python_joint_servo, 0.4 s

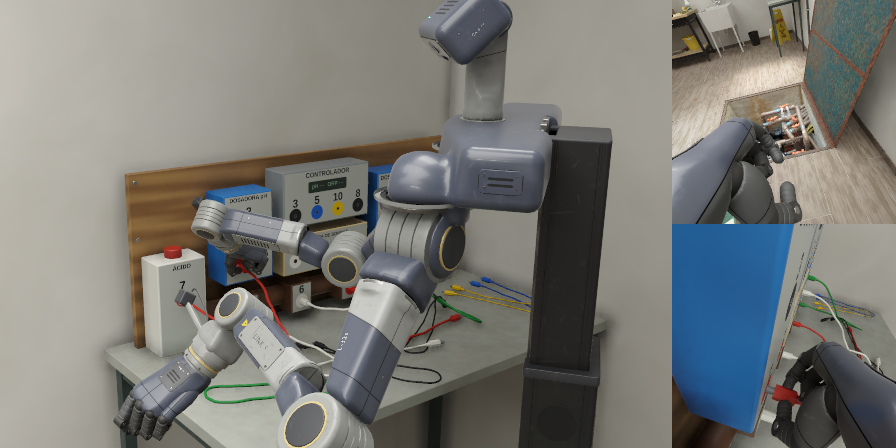R joints 7 55 -14 44 -37 -105 127, 610 -391 166, 29 -32 -90, -60 -79 9, 1, tips 16 35 105, 18 58 107, 6 45 63, -10 43 55, -22 42 50. L joints 69 48 -101 113 3 -89 115, 485 273 141, 39 -16 -91, -43 -90 -2, 12, tips 17 -27 106, 17 -66 108, 7 -43 74, -10 -40 66, -21 -39 60. Torso joints 644. Base. Camera -121 1257 769, 28 -92 -26, -95 -30 1
right.servo_j([0.126, 0.961, -0.243, 0.759, -0.652, -1.824, 2.223])
right.gripper.move(0.001)
right.move_thumb(0.016, 0.035, 0.105)
right.move_index(0.018, 0.058, 0.107)
right.move_middle(0.006, 0.045, 0.063)
right.move_ring(-0.010, 0.043, 0.055)
right.move_little(-0.022, 0.042, 0.050)
left.servo_j([1.204, 0.838, -1.755, 1.966, 0.058, -1.550, 2.006])
left.gripper.move(0.012)
left.move_thumb(0.017, -0.027, 0.106)
left.move_index(0.017, -0.066, 0.108)
left.move_middle(0.007, -0.043, 0.074)
left.move_ring(-0.010, -0.040, 0.066)
left.move_little(-0.021, -0.039, 0.060)
torso.move(0.644)
base.move(0.000, 0.000, 0.000)

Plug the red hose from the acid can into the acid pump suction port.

right.servo_j([0.114, 1.032, -0.231, 0.631, -0.647, -1.788, 2.266])
right.gripper.move(0.000)
right.move_thumb(0.021, 0.061, 0.087)
right.move_index(0.025, 0.031, 0.085)
right.move_little(-0.022, 0.042, 0.051)
left.servo_j([1.196, 0.838, -1.751, 1.960, 0.059, -1.551, 2.006])
left.gripper.move(0.013)
